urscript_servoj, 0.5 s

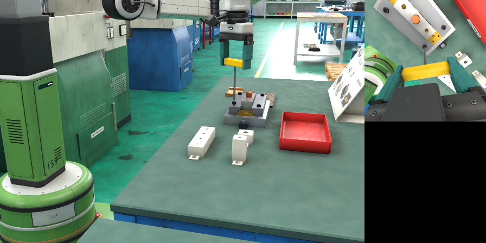R joints -51 83 77 115 -88 -105 -119, 713 -34 190, 0 0 -100, 83 -55 0, 83. Torso joints 390. Base. Camera 911 -1238 398, -28 91 -31, 96 29 -1
servoj([-0.8825, 1.4438, 1.3479, 2.0013, -1.5438, -1.8259, -2.0834])
rq_move(30)
set_torso([0.390])
set_base([0.000, 0.000, 0.0000])

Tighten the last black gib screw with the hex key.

servoj([-0.8802, 1.4534, 1.3458, 1.9973, -1.5519, -1.8248, -2.4682])
rq_move(57)
set_torso([0.387])
